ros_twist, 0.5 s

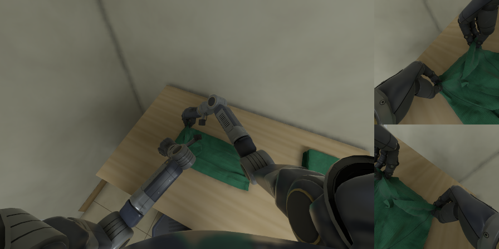R 553 -64 857, -7 9 -99, 50 87 4, 0, tips 16 38 124, 21 50 126, 4 49 126, -13 47 121, -28 49 109. L 412 30 858, 8 -4 -100, -80 -59 -4, 0, tips 17 -37 125, 22 -53 126, 9 -52 126, -13 -47 121, -28 -49 109. Base. Camera 104 -8 1547, 55 -6 -83, -11 -99 0

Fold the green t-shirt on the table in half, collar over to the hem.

right_twist: {linear: {x: -0.051, y: -0.081, z: 0.125}, angular: {x: 0.12, y: -0.09, z: 0.00}}
right_gripper: {position: 0.000}
right_thumb: {thumb_x: 0.000, thumb_y: 0.000, thumb_z: 0.000}
right_index: {index_x: 0.000, index_y: 0.000, index_z: 0.000}
right_middle: {middle_x: 0.000, middle_y: 0.000, middle_z: 0.000}
right_ring: {ring_x: 0.000, ring_y: 0.000, ring_z: 0.000}
right_little: {little_x: 0.000, little_y: 0.000, little_z: 0.000}
left_twist: {linear: {x: -0.050, y: -0.083, z: 0.125}, angular: {x: 0.12, y: -0.08, z: -0.01}}
left_gripper: {position: 0.000}
left_thumb: {thumb_x: 0.000, thumb_y: 0.000, thumb_z: 0.000}
left_index: {index_x: 0.000, index_y: 0.000, index_z: 0.000}
left_middle: {middle_x: 0.000, middle_y: 0.000, middle_z: 0.000}
left_ring: {ring_x: 0.000, ring_y: 0.000, ring_z: 0.000}
left_little: {little_x: 0.000, little_y: 0.000, little_z: 0.000}
cmd_vel: {linear: {x: 0.000, y: 0.000}, angular: {z: 0.000}}
